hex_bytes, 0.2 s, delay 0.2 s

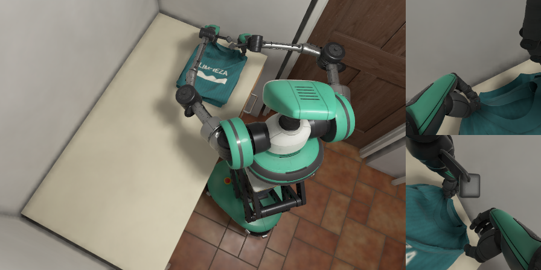R 217 1239 932, -1 100 4, -15 -4 99, 34, tips 15 22 124, 21 71 125, 4 72 125, -13 72 121, -28 74 110. L 83 1291 1029, 1 100 8, -26 8 -96, 0, tips 16 -38 125, 21 -51 126, 8 -52 126, -12 -47 122, -27 -49 109. Base. Camera 2187, 2 93 35, 100 -2 0

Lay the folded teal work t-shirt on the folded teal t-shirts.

800800800800800800A448008008008008008008008008008008008008008008008037AC8218178007EDFFF800800800800800800800800800800800800800800800800800800
